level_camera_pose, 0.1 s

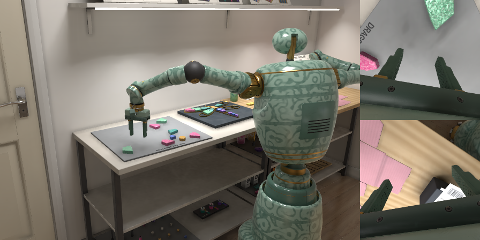R 834 485 2002, 0 100 0, -19 0 -98, 110. L -197 567 1450, 0 100 0, -94 0 35, 60. Base. Camera 638, 0 32 95, 100 0 0
R709621751500600500481500402110 L451642613500600500406500535060 B500500500

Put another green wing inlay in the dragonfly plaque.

L445642603500600500400500504060
